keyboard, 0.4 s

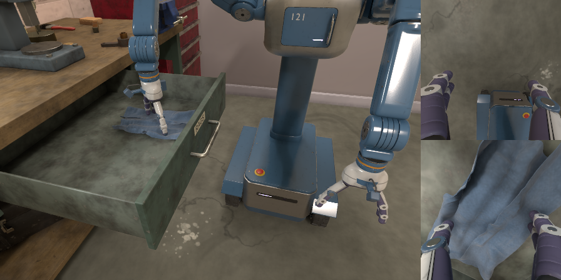R -190 441 723, 0 100 1, -46 0 89, 126, tips 0 -75 145, 12 74 147, -12 74 147. L 352 546 427, -2 100 -5, -96 -1 30, 126, tips 0 75 145, 12 -74 147, -12 -74 147. Camera 1085, -2 59 81, 100 3 0

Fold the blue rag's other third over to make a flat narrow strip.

R> r14
